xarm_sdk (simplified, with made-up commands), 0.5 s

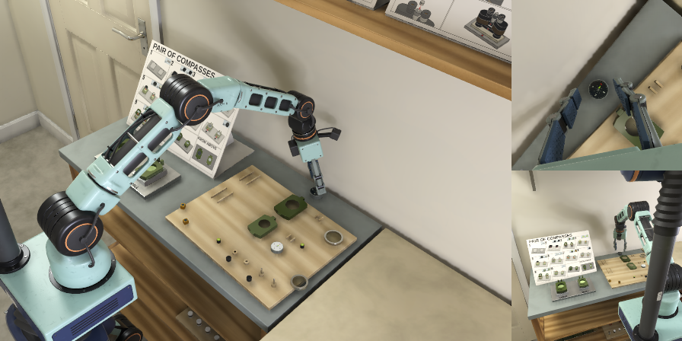R 722 -114 60, 23 -15 -96, -55 -83 0, 63. Base. Camera -271 -859 1147, 53 54 -65, 72 -69 2
arm.set_servo_cartesian([722.3, -114.4, 59.9, 179.9, -16.2, -33.5])
arm.set_gripper_position(386)
base.move(0.0, 0.0, 0.0)

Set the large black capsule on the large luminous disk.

arm.set_servo_cartesian([722.3, -114.8, 35.9, 179.5, -16.0, -34.7])
arm.set_gripper_position(306)
base.move(-0.1, -0.1, 0.0)
